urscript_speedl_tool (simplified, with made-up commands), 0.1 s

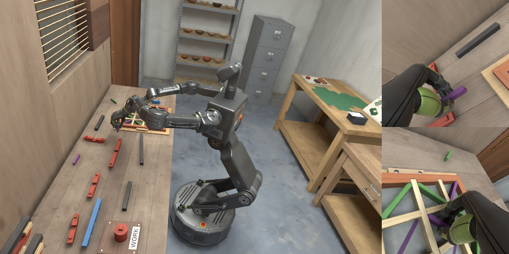R -233 953 1578, 2 100 1, -68 0 73, 6, tips 15 37 125, 25 57 126, 6 58 125, -10 42 57, -22 41 52. L -322 890 1273, 0 100 0, 100 0 2, 6, tips 15 -37 125, 24 -57 126, 6 -57 126, -10 -42 57, -22 -41 52. Base. Camera 984, 8 54 83, 99 -14 0

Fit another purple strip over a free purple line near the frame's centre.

right: speedl(in_tool([-0.002, 0.002, -0.004, 0.00, 0.00, 0.00]), a=5)
right: rq_move(255)
right: set_thumb([0.000, 0.000, 0.000])
right: set_index([0.000, 0.000, 0.000])
right: set_middle([0.000, 0.000, 0.000])
right: set_ring([0.000, 0.000, 0.000])
right: set_little([0.000, 0.000, 0.000])
left: speedl(in_tool([0.000, 0.000, 0.000, 0.00, 0.00, 0.00]), a=5)
left: rq_move(255)
left: set_thumb([0.000, 0.000, 0.000])
left: set_index([0.000, 0.000, 0.000])
left: set_middle([0.000, 0.000, 0.000])
left: set_ring([0.000, 0.000, 0.000])
left: set_little([0.000, 0.000, 0.000])
set_base([0.000, 0.000, 0.00])
